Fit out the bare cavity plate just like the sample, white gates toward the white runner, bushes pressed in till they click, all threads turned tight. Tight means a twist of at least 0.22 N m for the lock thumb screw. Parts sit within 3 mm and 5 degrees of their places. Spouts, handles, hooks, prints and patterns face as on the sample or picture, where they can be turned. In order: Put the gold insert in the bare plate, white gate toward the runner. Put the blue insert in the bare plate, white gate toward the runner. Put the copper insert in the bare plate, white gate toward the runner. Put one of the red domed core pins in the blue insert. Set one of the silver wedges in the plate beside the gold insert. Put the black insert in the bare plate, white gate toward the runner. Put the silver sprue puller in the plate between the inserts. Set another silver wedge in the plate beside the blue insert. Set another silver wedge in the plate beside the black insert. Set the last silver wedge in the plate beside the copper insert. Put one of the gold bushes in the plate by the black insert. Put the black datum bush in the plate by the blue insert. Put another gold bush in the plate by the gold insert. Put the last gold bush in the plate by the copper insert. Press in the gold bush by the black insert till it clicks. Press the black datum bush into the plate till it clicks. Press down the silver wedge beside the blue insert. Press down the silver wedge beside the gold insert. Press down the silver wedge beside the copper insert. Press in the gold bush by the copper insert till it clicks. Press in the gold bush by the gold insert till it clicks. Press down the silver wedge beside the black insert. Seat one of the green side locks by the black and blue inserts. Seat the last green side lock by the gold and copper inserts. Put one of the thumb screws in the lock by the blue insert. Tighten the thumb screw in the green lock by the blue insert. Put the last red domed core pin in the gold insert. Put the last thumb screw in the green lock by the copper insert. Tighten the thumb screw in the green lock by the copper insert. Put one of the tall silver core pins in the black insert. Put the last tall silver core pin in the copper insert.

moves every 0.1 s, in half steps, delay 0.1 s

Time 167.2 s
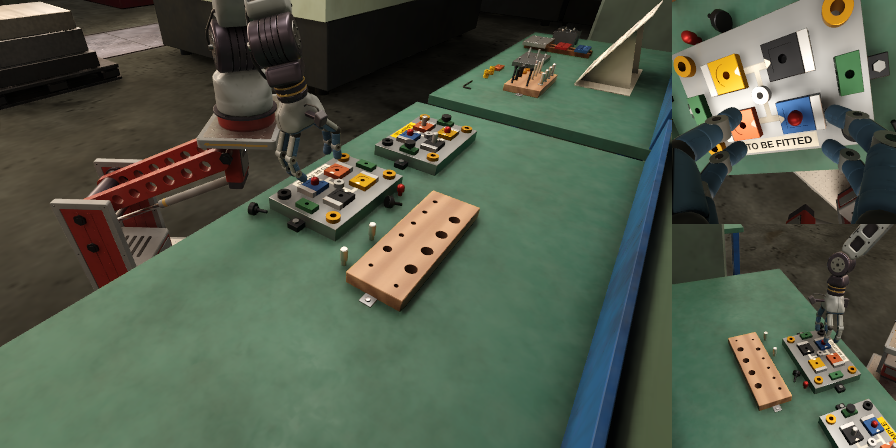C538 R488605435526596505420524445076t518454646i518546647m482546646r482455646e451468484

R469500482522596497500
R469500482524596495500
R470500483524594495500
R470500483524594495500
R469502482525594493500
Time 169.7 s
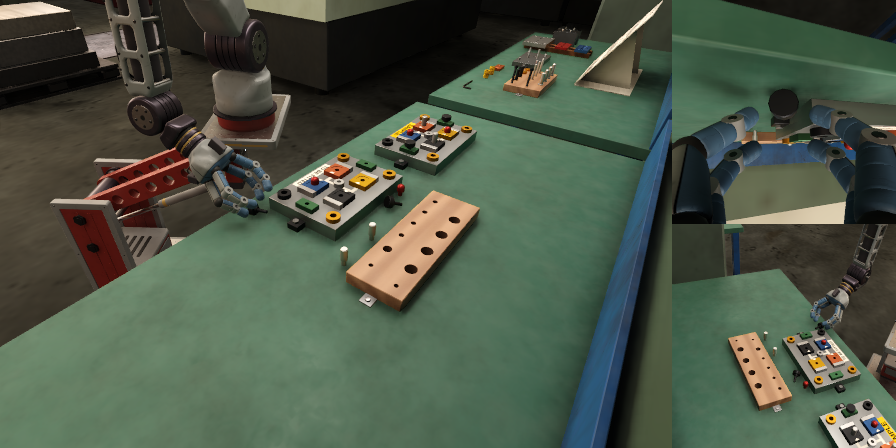C538 R457618419575560473534500594042t518471647i518530647m482529647r482471647e415488452

R500506500498500499500t500511500i500488500m500488500r500511500
R500500500t500509497i500487496m500487496r500512496
Rt500522489i500467483m500470484r500530484
Rt500534478i500451464m500458468r500543468
Rt500537476i500450462m500464471r500536471
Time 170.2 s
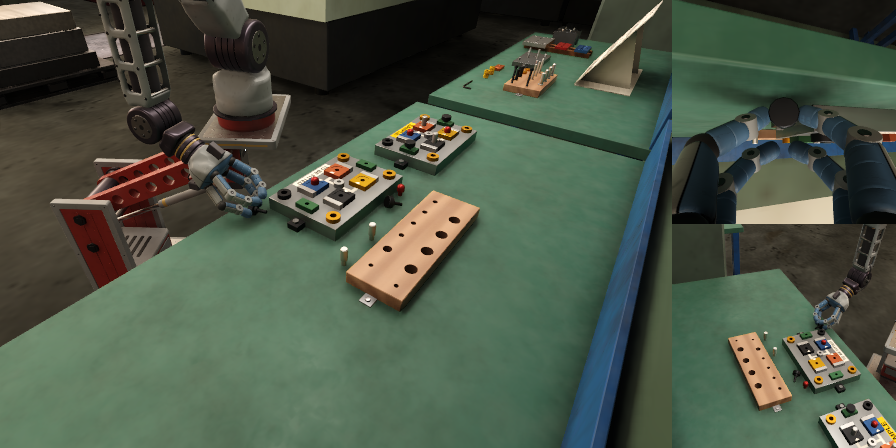C538 R457620419577558472534501594022t518482646i518519647m482507642r482493642e413490450

Rt500539475i500447459m500464471r500537471
hold
R500498500500498500500
R502482501493492502500m500463471
R503464500484484508500
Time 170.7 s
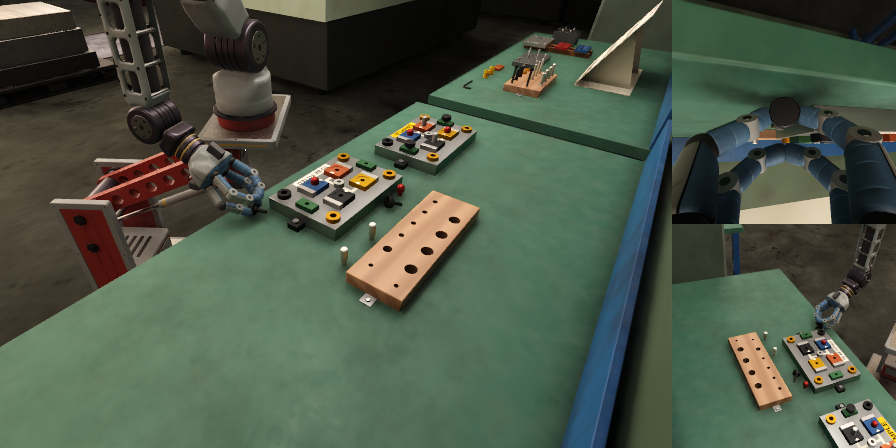C538 R457620420577558472534501594019t518484645i518519646m482505640r482496640e413490450

R506460499464464518500
R510466497444444526500
R515472496434432529500
R518478496432428529500t500537476m500464471r500536471
R521482498430428528500
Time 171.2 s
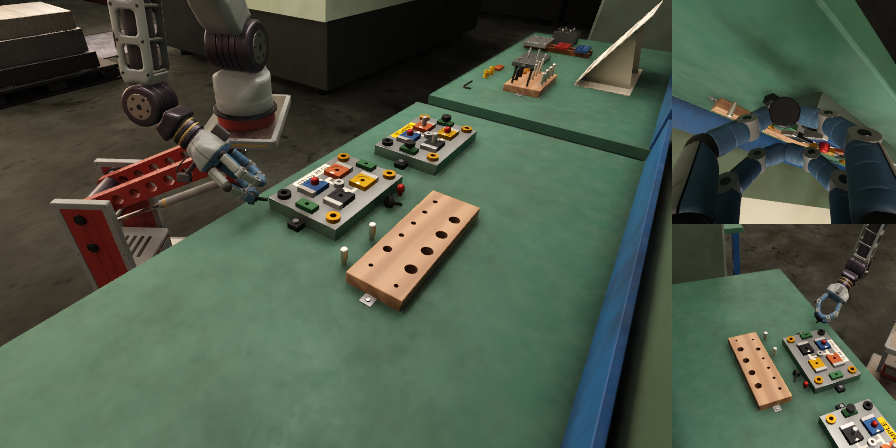C538 R459611419576562479493540591019t518484645i518519646m482505641r482496641e419482459

R522486497431426526500
R525490496432426525500t501537477i500448460r500536472
R526492494432426525500
R525494496432424522500
R527496497435422522500
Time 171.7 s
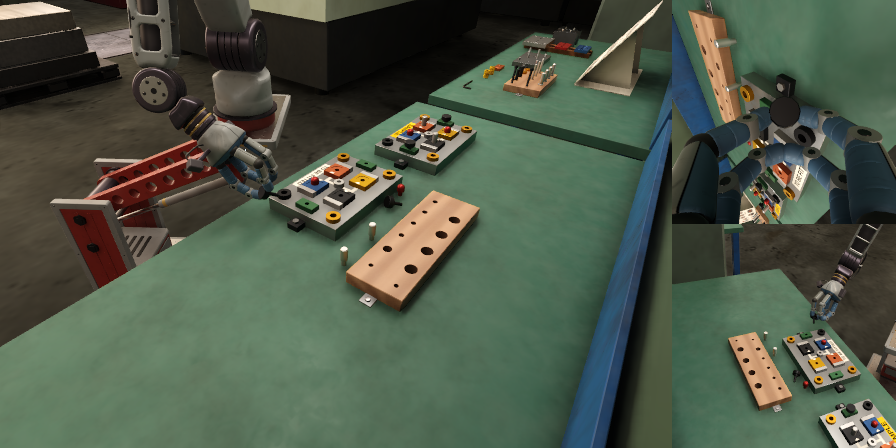C538 R465608418570570487434571526019t519484645i518519646m482505641r482496641e428477464

R527498497436422520500
R527498497436420520500
R528498496437420518500t499536477i500448461m500465472r500535472
R528498496437420518500
R528500496438420517500
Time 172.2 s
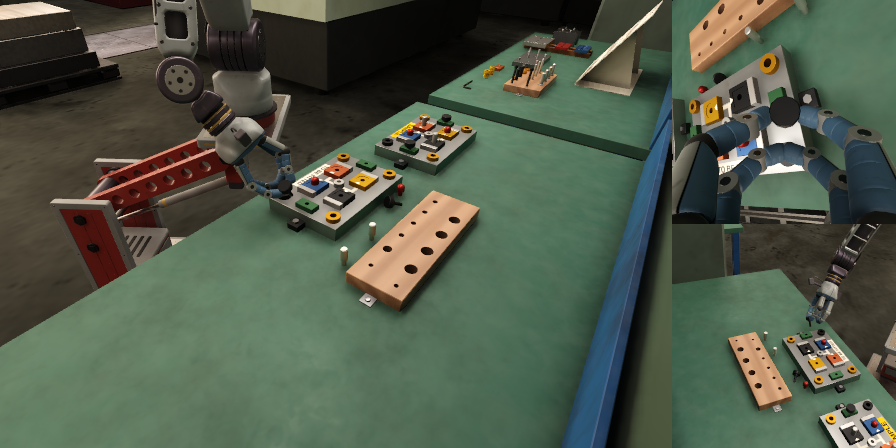C538 R473607418563577492438545436019t519484645i518519646m482505641r482496641e435475466

R530500497442422515500
R532504496457440511500
R530508497474464508500
R518508499488484503500
hold
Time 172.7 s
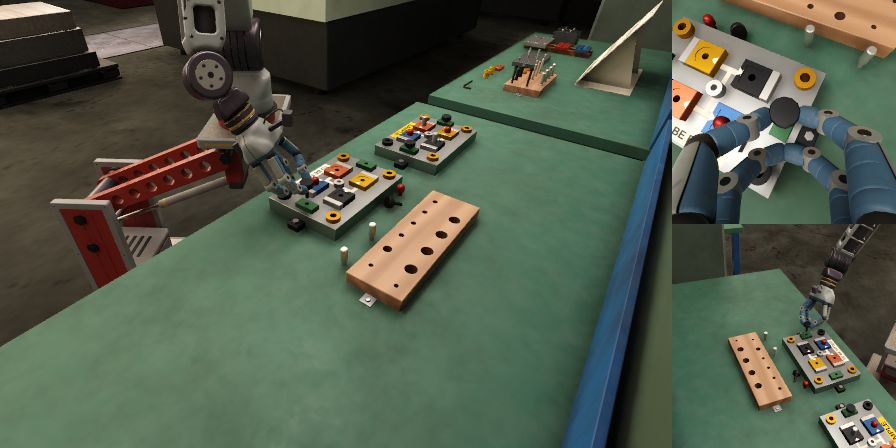C538 R481608417557582493485502401019t518483645i518519646m482505641r482496641e441475467

R500500500
R500500500500500500500
hold
R497504500
R494508501
R492508501
R493508502
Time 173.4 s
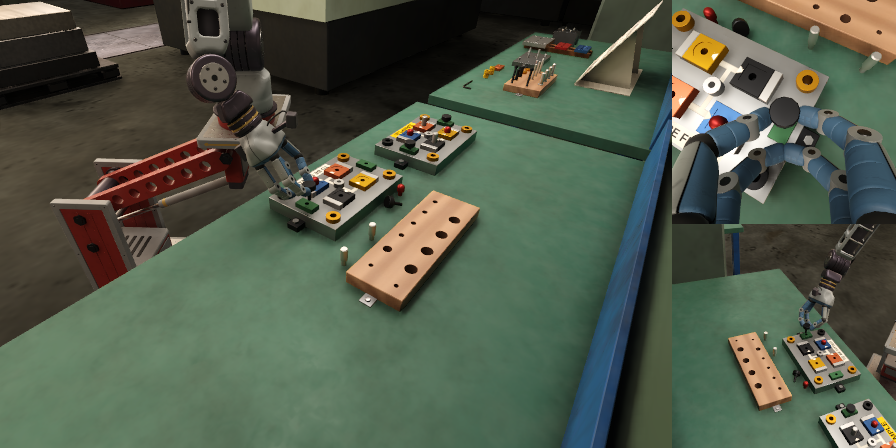C538 R481610417557582493488500401019t518483645i518519646m482505641r482496641e441476466

hold
hold
R498504499
R498508499
R500512500
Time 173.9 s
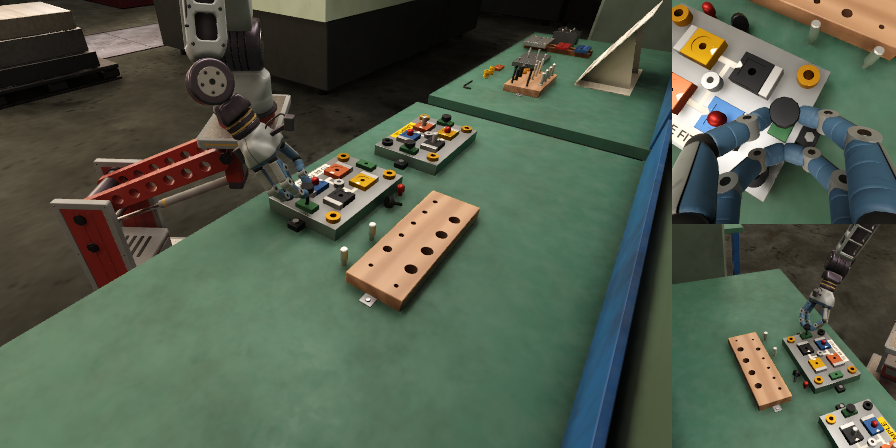C538 R480611417557582493488500401019t518483645i518519646m482505641r482496641e441476465

R500512500
R500512500
R500510500
R500510500
R500510500
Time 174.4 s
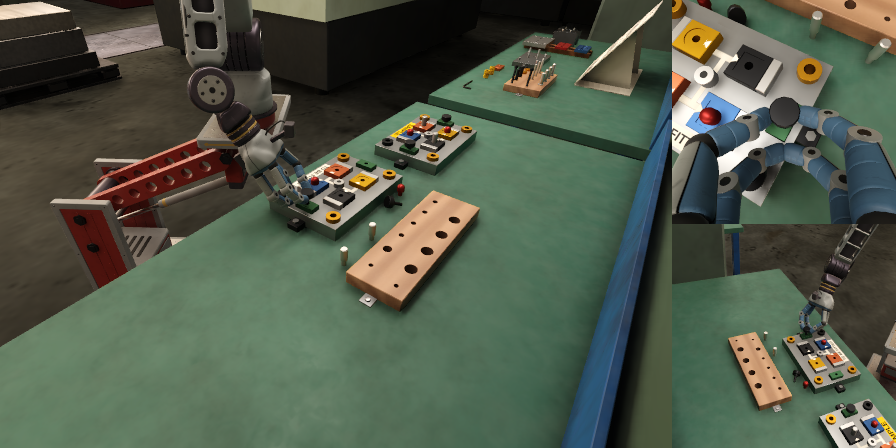C538 R480614417557582493488500401019t518483645i518519646m482505641r482496641e441478462

R500508500
hold
hold
Rt501537477i500448460m500464472
Rt501531483i500455470m500470478r500530478
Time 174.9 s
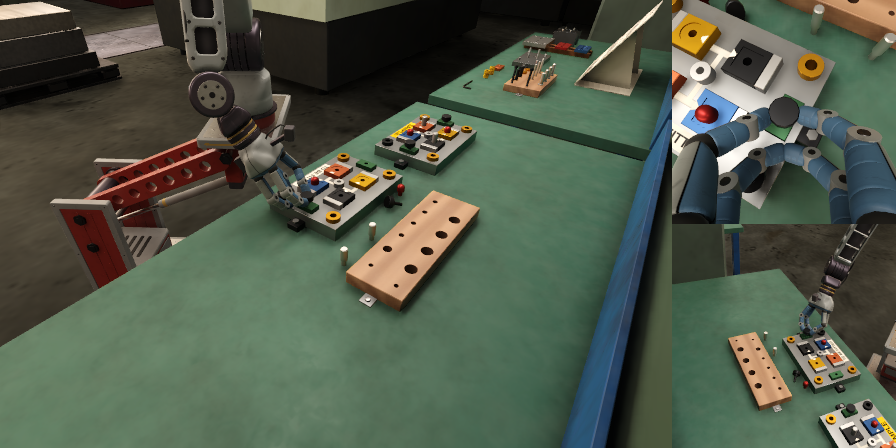C538 R480616417557582493488500401019t518483645i518518646m482505641r482496641e441479461

Rt500513495i500480492m500487493r500513493
Rt499500500i500499500m500499500r500501500
R501500498502502501500t499500500i500501500m500500501r500499500
R502500501t500500499m500500499
R502498501503500512500t500500499m500500499
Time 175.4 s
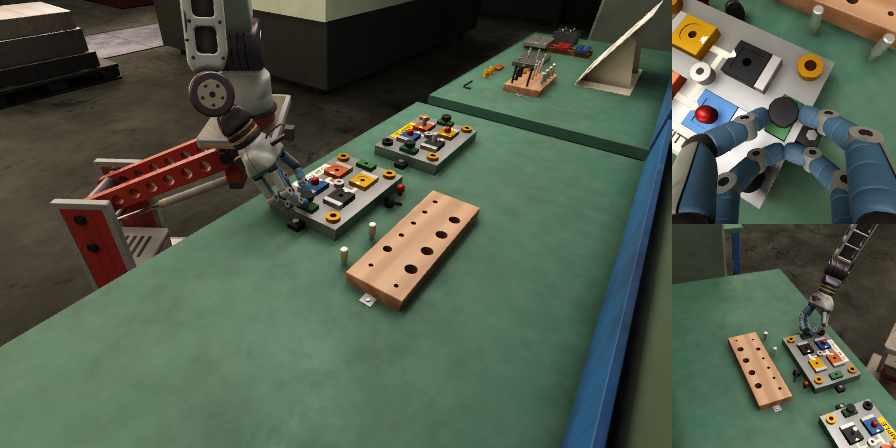C538 R480616417556582493487501401024t518480646i518521646m482506642r482493642e441478461

R503496500503496527500t500498500i500501500m500502500r500499500
R504492498503490537500t500494500i500506500m500509502r500491502
R505490496502486541500t501492501i500507500m500514504r500486504
R505492496501482543500t501495501i500505500m500514504r500486504
R505492494500472544500t500499501i500501500m500510503r500489503
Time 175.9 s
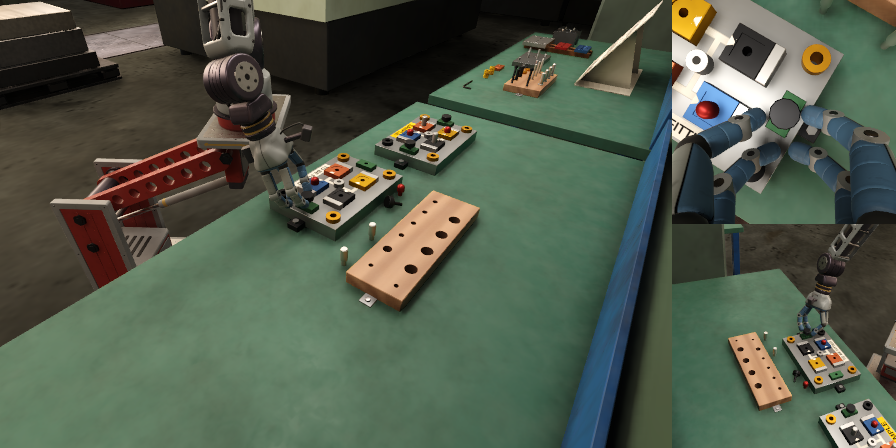C538 R480615417535594498493500400034t518475646i518525646m482514643r482486643e448476467

R504492491497460545500t500501500i500499500m500506501
R505492489495448541500m500504501r500496501
R507496488494422525500
R506498485496396509500
R508500486499384502500
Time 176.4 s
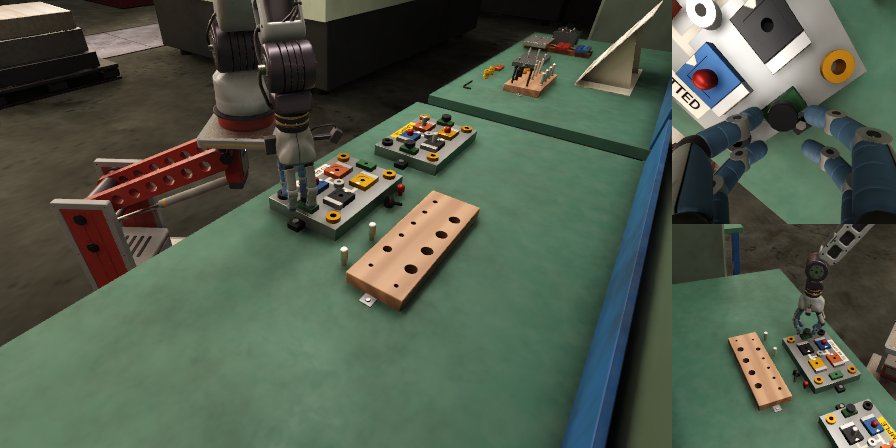C538 R481613414501600500538500407036t518474646i518526646m482525646r482475647e458476469

R514500488500384500500
R516502492501384498500
R516500495501384498500
R517500500500384500500
R516500505500382500500
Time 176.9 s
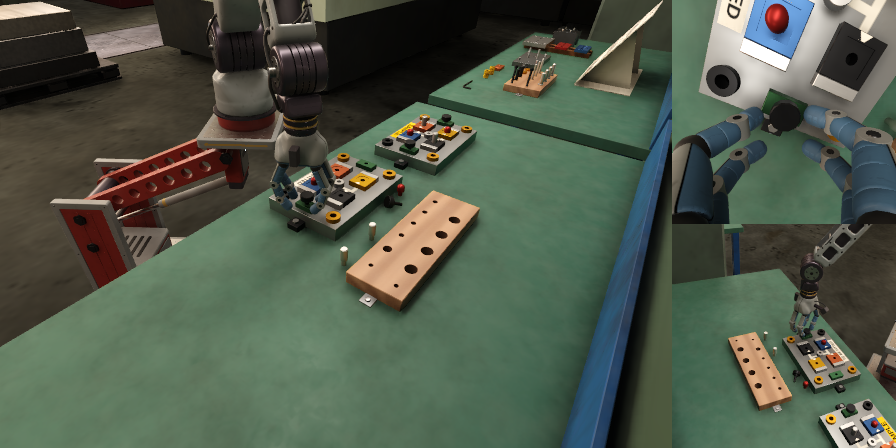C538 R485613411500600500600500500036t518474646i518526646m482525647r482474647e460478467

R515500506501382498500
R516500509501384498500
R512500514500384500500
R508500516500382500500
R505500516501382498500
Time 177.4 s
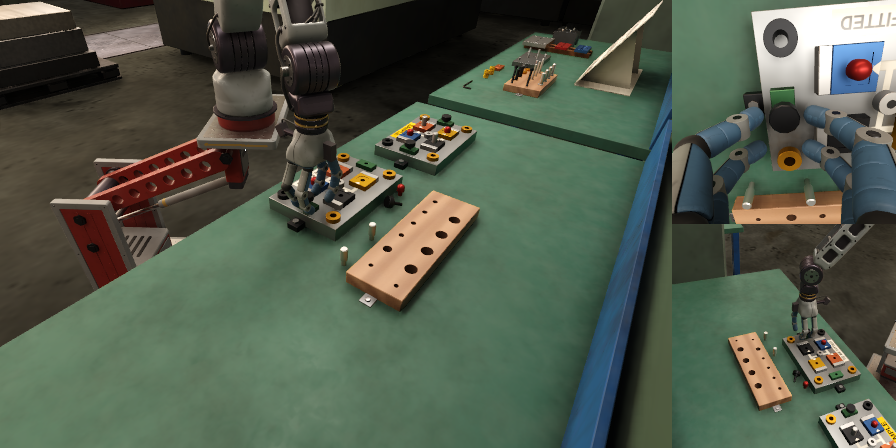C538 R489613414500600500555500583036t518474646i518526646m482525647r482474647e462478468

R503500517501390498500
R501500513501422498500
R500500507500454500500
R499500502500480500500
hold
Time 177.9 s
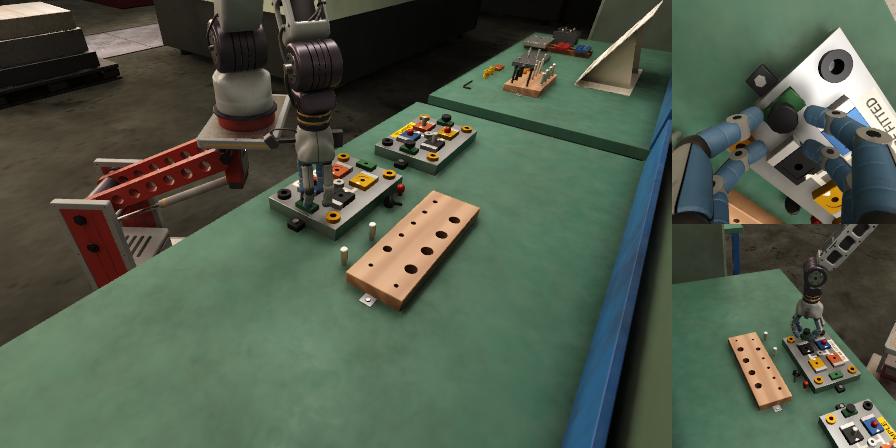C538 R489613417500600500477500597036t518474646i518526646m482525647r482474647e462477470

hold
hold
R503500500t500501500i500498500m500498500r500502500
R504500501500502500500t500505500i500495500m500495500r500505500
R503500500500506500500t500504500r500505500
R501500498500514500500t500504500i500495500m500495500r500505500
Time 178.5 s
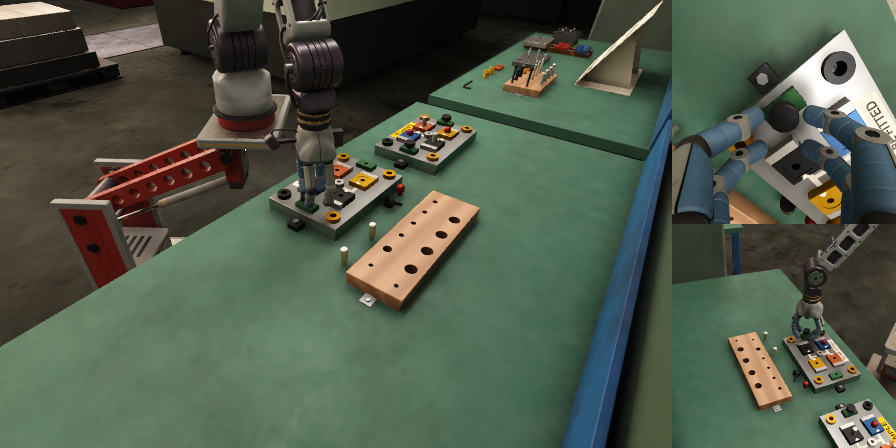C538 R490613417500600500475500597030t518477646i518523646m482523647r482477647e462477470

R501500496500528500500t500504500i500495500m500495500r500505500
R500500493500546500500t500504500i500495500m500496500r500504500
R499500487500576500500t500506498i500490497m500491497r500510497
R497500483499602502500t500521491i500469485m500471485r500530485
R495500484499614502500t500533481i500455470m500458471r500542470
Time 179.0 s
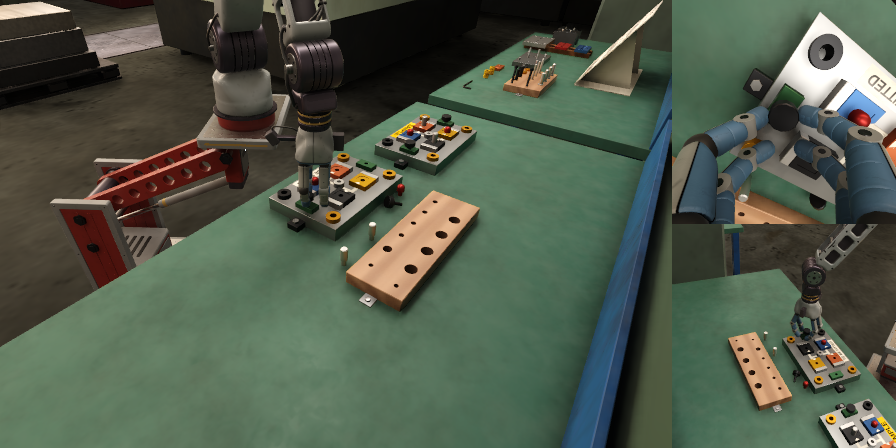C538 R490613416500600500512500599024t518480647i518520647m482516646r482484646e462477469

R491500486499616502500t500530484i500459474m500470480r500530480
R487500488500616500500t500528486i500462478m500476486r500524485
R484500491500616500500t500525488i500464481m500478488r500522488
R485498494500616500500t500524489i500465482m500480489r500520489
R484498498499616502500t500523490i500467484m500481490r500519490
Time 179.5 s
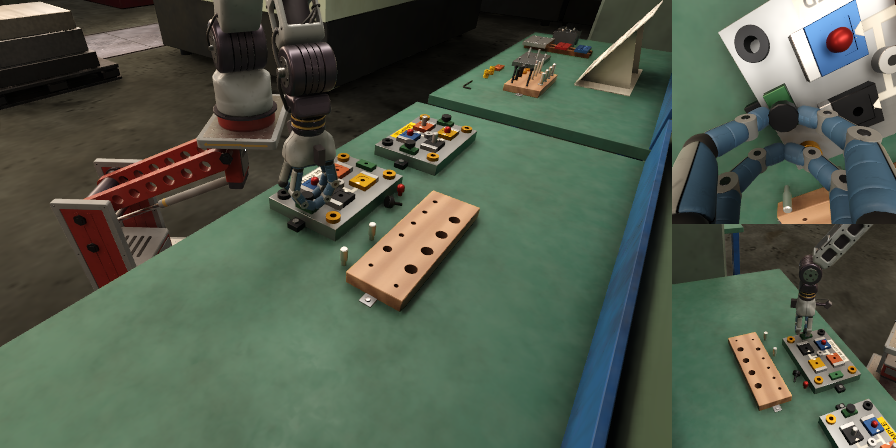C538 R487613412500600500593500537020t518482646i518518646m482505641r482495641e461478467

R483498503499616502500t500522491i500469485m500483491r500518490
R484498505500616500500t500521491i500471486m500484492r500516491
R486498509500616500500t500520492i500473488m500486493r500514493
R487498511502616501500t500518493i500475489m500488494r500512494
R489500515502616501500t501517493i500476490m500489495r500511495
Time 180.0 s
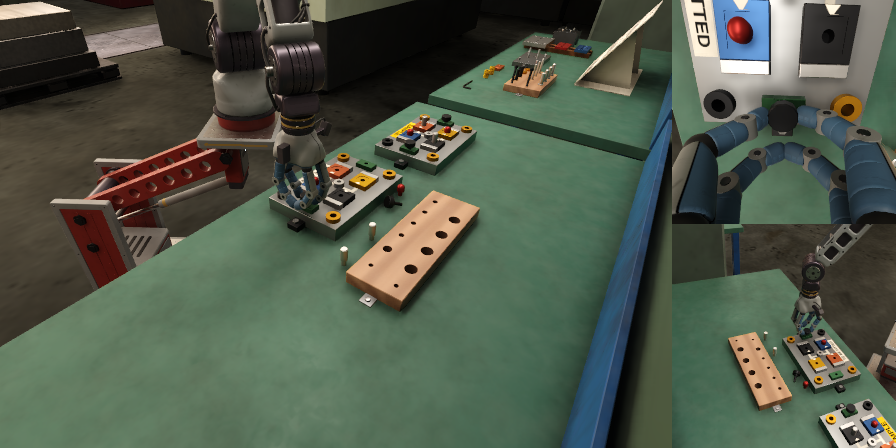C538 R482613413500600500577500436021t518481646i518518646m482506642r482495642e459477468

R493500517500616500500t501516494i500478491m500490496r500510495
R497498518499616502500i500479491m500491496r500509495
R501500518499616502500t500515494i500480492m500492496r500508496
R507500518500616500500t500514495i500481493m500493497r500507497
R508500516500616500500
